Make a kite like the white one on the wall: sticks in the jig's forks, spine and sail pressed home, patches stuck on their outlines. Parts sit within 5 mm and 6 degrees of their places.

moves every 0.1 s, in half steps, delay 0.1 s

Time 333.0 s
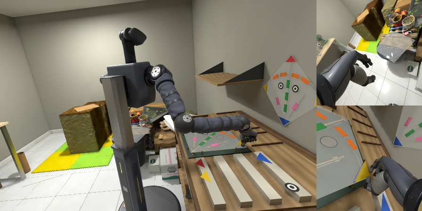C515 R616634458503600503571496570005t518532606i518561607m507543573r490541564l479539558e524572421 L431589651500600500576500435033t515477625i524429626m506429625r490460566l479461559e372527622

hold
hold
R500500500500498500500
hold
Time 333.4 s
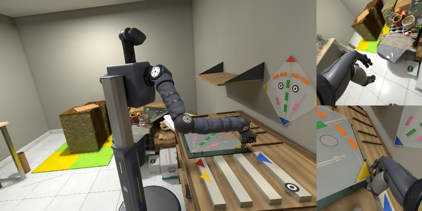C515 R616634459503600503571496570005t518532606i518561607m507543573r490541564l479539558e524572421 L430589651500600500576500435033t515477625i524429626m506429625r490460566l479461559e372527622

hold
hold
R499502498489502490500
R499504498482504481500
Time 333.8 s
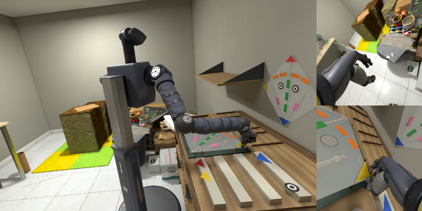C515 R617634458506600500571496571005t518532606i518561607m507543573r490541564l479539558e523572421 L431589651500600500576500435033t515477625i524429626m506429625r490460566l479461559e372527622

R498508501486504485500
R500508500
R500510500
R500508500
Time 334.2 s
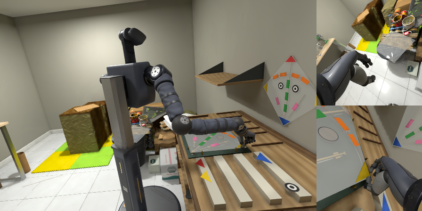C515 R617636458512599494572495570005t518532606i518561607m507543573r490541564l479539558e521573421 L430589651500600500576500435033t515477625i524429626m506429625r490460566l479461559e372527622

R500504500
hold
R500502500
hold
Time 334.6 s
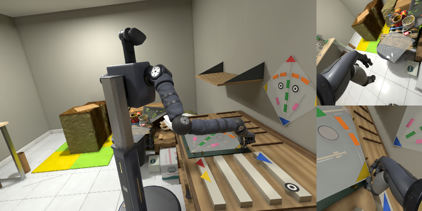C515 R617636458512599494572495570005t518532606i518561607m507543573r490541564l479539558e521573421 L430589651500600500576500435033t515477625i524429626m506429625r490460566l479461559e372527622

hold
Rt500499500i500502500m500500501r500500501
Rt500496502i499504501l500500501
Rt500494501i499506501m500501502r500500501
R500500500i499506501r500500501l500500501
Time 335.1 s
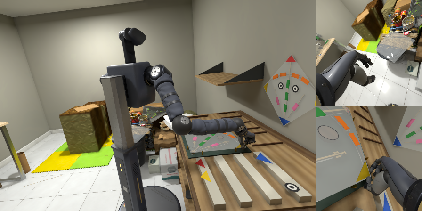C515 R617636458512599494572496570006t518531606i518562607m507543573r490540565l479539559e521573421 L430589651500600500576500435033t515477625i524429626m506429625r490460566l479461559e372527622

Rt499495500i499505500
Rt499496500
R502502499i500501500
Rt500498501i500499500
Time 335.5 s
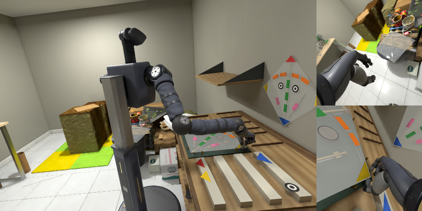C515 R617636458512599494572496570015t517526606i517569607m507544575r490540566l479539559e521573421 L430589651500600500576500435033t515477625i524429626m506429625r490460566l479461559e372527622

R502500496
R504500495
hold
Rt500501500
hold
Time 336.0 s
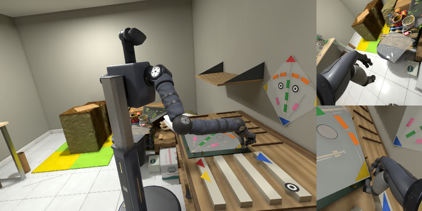C515 R617637457512599494572496570016t517525607i517568608m507544575r490540566l479539560e521573421 L430589651500600500576500435033t515477625i524429626m506429625r490460566l479461559e372527622

hold
R498494501t500501500
R496490505501498502500
R485494514507498512500
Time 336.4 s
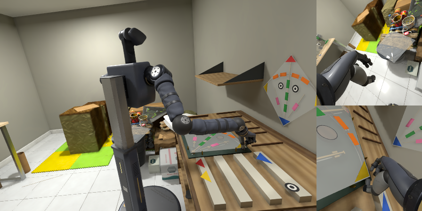C515 R617636458512599494572496570015t517526607i517568608m507544575r490540566l479539560e521573421 L430589651500600500576500435033t515477625i524429626m506429625r490460566l479461559e372527622

R476502523513496522500
R482510517510498517500
R495512508
R498508501501500502500
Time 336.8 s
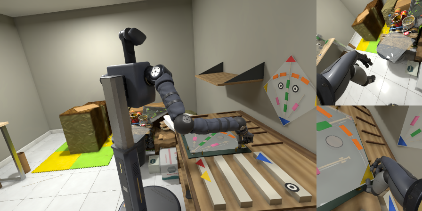C515 R613636461502600500571499571015t517526606i517567607m507544575r490540566l479539560e523573421 L430589651500600500576500435033t515477625i524429626m506429625r490460566l479461559e372527622

R498506501
R501502502
R505496504502500499500
R513492511508500493500i500501501
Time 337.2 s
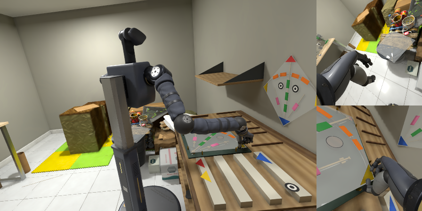C515 R613636462501600501571498571015t517526606i517567607m507544575r490540566l479539560e524573421 L430589651500600500576500435033t515477625i524429626m506429625r490460566l479461559e372527622

R522492517512500488500
R514502512508500490500
R506510506
hold
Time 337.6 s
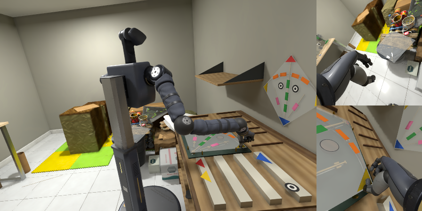C515 R617636464507600507570490571015t517526606i517568608m507544575r490540566l479539560e523575423 L430589651500600500576500435033t515477625i524429626m506429625r490460566l479461559e372527622

R500506500
hold
hold
hold
R499482498t500495501i499504500
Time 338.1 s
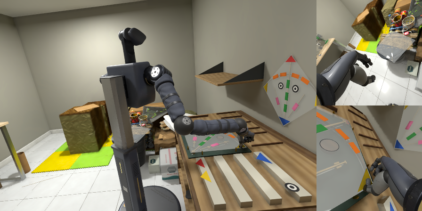C515 R617636465507600507570490571014t517527606i517568608m507544575r490540566l479539560e524575423 L430589651500600500576500435033t515477625i524429626m506429625r490460566l479461559e372527622

R499460494500504500500t498489502i499508499
R500448472500522500500t499490500
R500450444500544500500t499495500
R500468417500564500500i500502500
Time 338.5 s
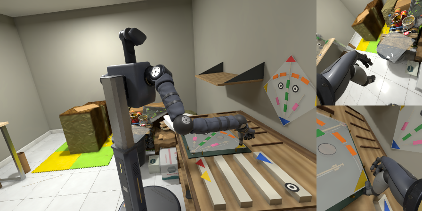C515 R617629462507600506575491566027t516518607i516575607m507544575r490540566l479539560e521573420 L431589651500600500576500435033t515477625i524429626m506429625r490460566l479461559e372527622

R500486398501580502500t500501500
R501498391501586502500
R502498390499588503500
R502500390499588503500
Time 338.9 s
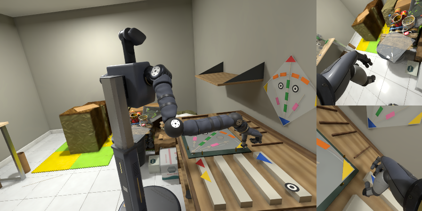C515 R617625442509600502598491518028t516517607i516576607m507544575r490540566l479539560e511577422 L430589651500600500576500435033t515477625i524429626m506429625r490460566l479461559e372527622

R502498390499590503500
R500500389499590503500
R500500389499588503500
R501500388499588503500
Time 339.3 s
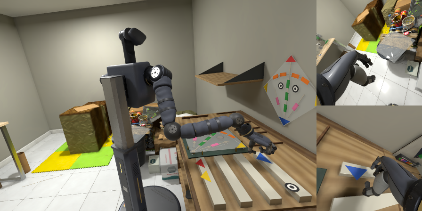C515 R617624418507600498589493455028t516518607i516577607m507544575r490540566l479539560e511585432 L430589651500600500576500435033t515477625i524429626m506429625r490460566l479461559e372527622

R504498389499588503500
R502498390499590503500
R503500391501588502500
R503514406501576502500
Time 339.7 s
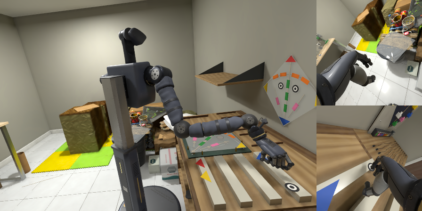C515 R617624394503600495544494410028t516518607i516577607m507544575r490540566l479539560e526587438 L430589651500600500576500435033t515477625i524429626m506429625r490460566l479461559e372527622

R502528425501560502500
R501540458499534503500
R502544487498512501500
R501542502
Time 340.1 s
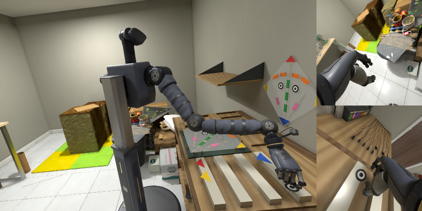C515 R617629378501600496501496400028t516518607i516577607m507544575r490540566l479539560e542579439 L431589651500600500576500435033t515477625i524429626m506429625r490460566l479461559e372527622

R501530502
R500516500
hold
hold
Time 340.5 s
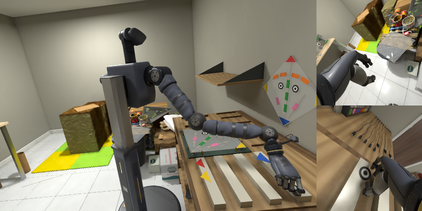C515 R617636378500600495501495400028t516518607i516577607m507544575r490540566l479539560e543579440 L430589651500600500576500435033t515477625i524429626m506429625r490460566l479461559e372527622

hold
Rt501505499i500496500
Ri500495500
R498500501
Ri500497500
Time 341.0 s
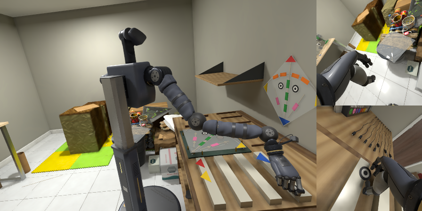C515 R617636378500600495501495400023t516521606i516573607m507544575r490540566l479539560e543579440 L430589651500600500576500435033t515477625i524429626m506429625r490460566l479461559e372527622

Rt500501500
hold
Rt500499500i500498500
Rt500501500i500496500m500500497r500500498l500500498
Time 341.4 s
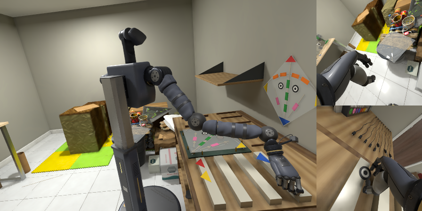C515 R617636378500600495501495400019t517523606i517571607m507544575r490540566l479539560e543579440 L431589651500600500576500435033t515477625i524429626m506429625r490460566l479461559e372527622

Rt500501500i500499500m500500499r500499500l501500500
Rt500503499i500498499m500499498r500500498l500500499
Rt500503500m500500497r500500497l500501498
Ri500499500m500500497l500500498
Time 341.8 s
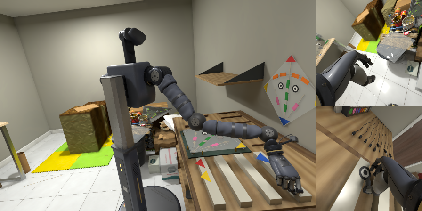C515 R617636378500600495501495400017t516524606i517568607m507544573r490540565l479539559e543579440 L431589651500600500576500435033t515477625i524429626m506429625r490460566l479461559e372527622

Rt501501500i500500501r500501498l500501498
R500498500
Rl501500500
R502496499i500501500m500500501r500500501
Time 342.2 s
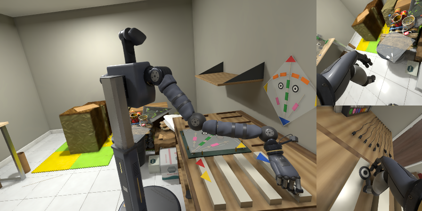C515 R617636378500600495501495400016t516525606i517569608m507544570r490541562l478540556e543579440 L430589651500600500576500435033t515477625i524429626m506429625r490460566l479461559e372527622

R502494499l501499501
R502492499m500500502r500499502l500500501
R502490499i500499500l500500501
R500488500
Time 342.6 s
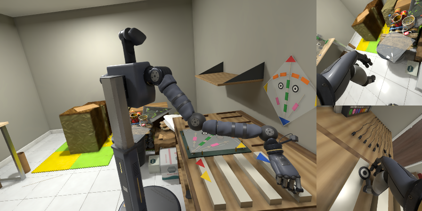C515 R617635378500600495501495400016t516525606i517569608m507544571r490541563l479539557e543579440 L430589651500600500576500435033t515477625i524429626m506429625r490460566l479461559e372527622

R500484500t501499500i500501500l500500501
R500482500t501500500i500499500
R497478499t500498501i500502500m500500502r500500502l500500502
R499466498
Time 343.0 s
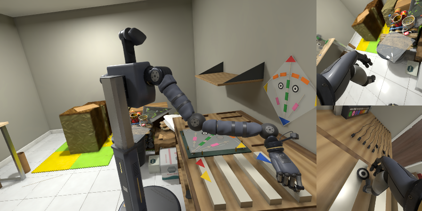C515 R617632378501600495501495400016t517525606i517568608m507544572r490540564l479539558e542579440 L431589651500600500576500435033t515477625i524429626m506429625r490460566l479461559e372527622

R500454500
R500450500t499499500e497492488
R498454501e497492488
R500472500e500496493
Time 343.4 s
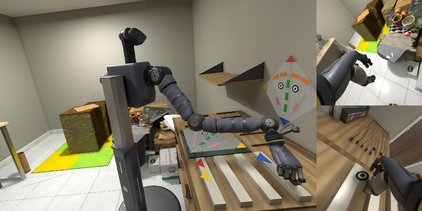C515 R617623378500600495501495400019t517523607i517570608m507544574r490540566l479539560e541579438 L431589651500600500576500435033t515477625i524429626m506429625r490460566l479461559e372527622

R500490500
hold
hold
Rt500501500
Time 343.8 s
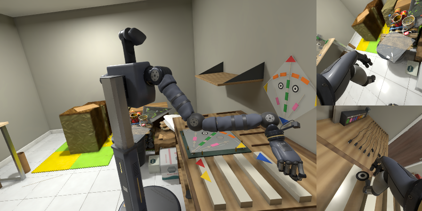C515 R617619378500600495501495400019t517523607i517570608m507544574r490540566l479539560e541578437 L431589651500600500576500435033t515477625i524429626m506429625r490460566l479461559e372527622

hold
R497500515t501505500i500495500
R492502542500496500500
R486502566500492500500t501504500i501495500
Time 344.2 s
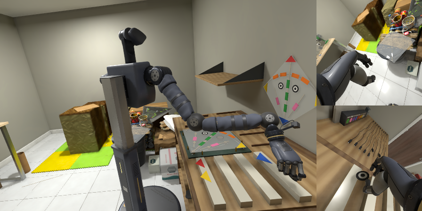C515 R616620379500600495501495400017t517525607i517569608m507544574r490540566l479539560e541579438 L430589651500600500576500435033t515477625i524429626m506429625r490460566l479461559e372527622

R481502583500490500500i500496500
R480502593500488500500t500502500i500497500
R480504596501486502500t500502500i500498500
R479506594501484502500e458530527
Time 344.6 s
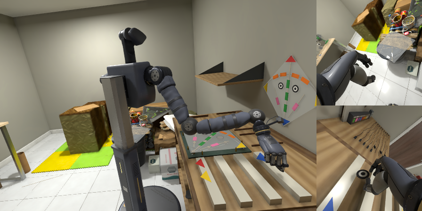C515 R613620396501600495508495400010t518529607i518563608m507544574r490540566l479539560e533587444 L430589651500600500576500435033t515477625i524429626m506429625r490460566l479461559e372527622

R480504593500482500500t500500499i500498499m500500499r500500499l500500499e457526525
R479504594502478499500m500500497r500500497l500500497e457524525
R479504594503476501500t500501499i501497499e458522523
R479504594501472502500m500500497r500500497l501500497
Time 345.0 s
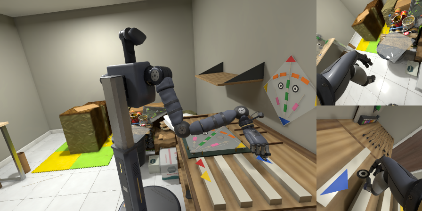C515 R608621419502600495523495403008t518530606i518561607m507544572r490540564l478539558e521594451 L431589651500600500576500435033t515477625i524429626m506429625r490460566l479461559e372527622

R480504593500468500500i500498500m500500497r500501498l501501498
R480504593501464502500t500501500i499502501m500500503r500500502l500500502
R480504593501460502500t500501500r500501503l500499504
R480504593500456500500m500500502r500500502l500499503e455504499
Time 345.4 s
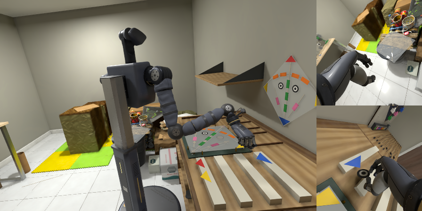C515 R604622436502600495543495410005t518531606i518560607m507544570r490540562l479540556e515597454 L431589651500600500576500435033t515477625i524429626m506429625r490460566l479461559e372527622

R479504594502454499500t500500501i500501500m499500502r500500502e457498486
R480504593503450501500t500500501e465492472
R480504593501446502500e471490471
R480504593500442500500e475490473
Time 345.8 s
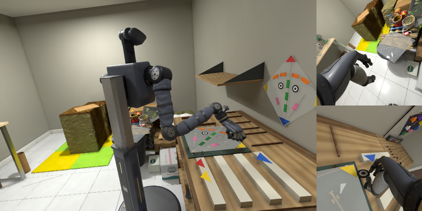C515 R600622457504600496571495430006t517532606i518562608m506543574r490540566l479539559e506597452 L430589651500600500576500435033t515477625i524429626m506429625r490460566l479461559e372527622

R479504594502440499500e479490473
R479504591503440501500e489486469
R481502590501438502500
R484502579500444500500
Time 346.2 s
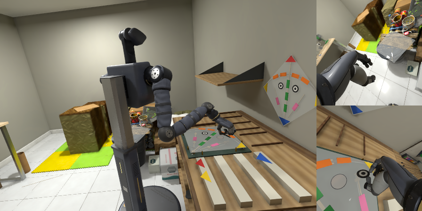C515 R596623477504600498594495466006t517532607i518562608m506543574r490540566l479539559e502594446 L430589651500600500576500435033t515477625i524429626m506429625r490460566l479461559e372527622

R487502561500456500500
R493502539502470499500
R497500518
hold
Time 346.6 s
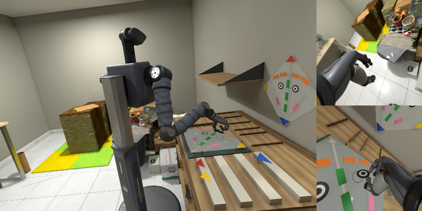C515 R593624491505600499600495500006t517532607i518562608m506543574r490540566l479539559e503592441 L431589651500600500576500435033t515477625i524429626m506429625r490460566l479461559e372527622

hold
Rt500499500
hold
hold
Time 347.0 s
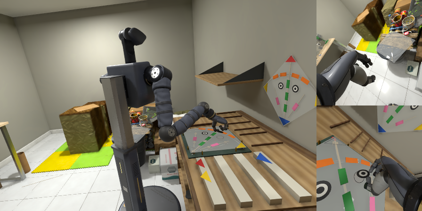C515 R593623491505600500600495500006t517532607i518562608m506543574r490540566l479539559e503592441 L430589651500600500576500435033t515477625i524429626m506429625r490460566l479461559e372527622

R502500499
hold
R502500499
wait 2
R502510499t500501500
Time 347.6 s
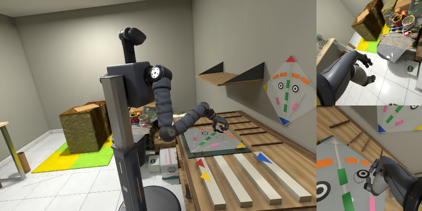C515 R593624491505600500600495500006t517531607i518562608m506543574r490540566l479539559e504592441 L430589651500600500576500435033t515477625i524429626m506429625r490460566l479461559e372527622

R503522498
R503526498
R502524499500498500500
R500522500500492500500
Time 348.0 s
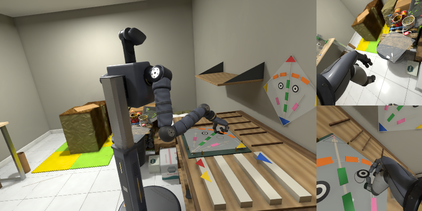C515 R594628490505600500600495500006t517532607i518562608m506543574r490540566l479539559e503592441 L430589651500600500576500435033t515477625i524429626m506429625r490460566l479461559e372527622

R497516499500484500500
R496514498500476500500
R495514496500470500500
R495514496500468500500
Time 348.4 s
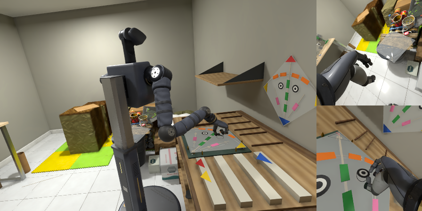C515 R593631490505600500599495511006t517532607i518562608m506543574r490540566l479539559e503590437 L430589651500600500576500435033t515477625i524429626m506429625r490460566l479461559e372527622

R496512498500468500500
R499512498500472500500t500499499
R500510500501480502500
R500506500501490502500
